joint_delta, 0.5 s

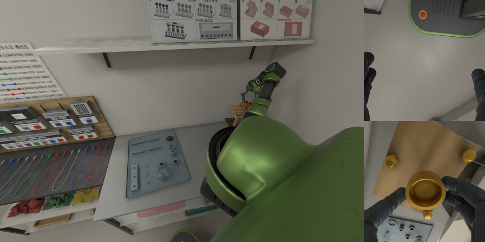R joints 82 68 54 38 -105 123, 245 -899 1166, -2 0 -100, -99 15 2, 44, tips 0 -31 145, 12 31 147, -12 30 147. L joints 0 -55 130 0 -108 0, 73 219 743, 13 0 -99, -99 0 -13, 126, tips 0 75 145, 12 -74 147, -12 -74 147. Torso joints 602. Base. Head -47 41. Camera 88 -66 1617, 52 -55 -65, -73 -68 0

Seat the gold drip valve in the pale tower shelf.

R500495504501501500485t500513497i500489498m500490498 L501500500499500499500 B500500500
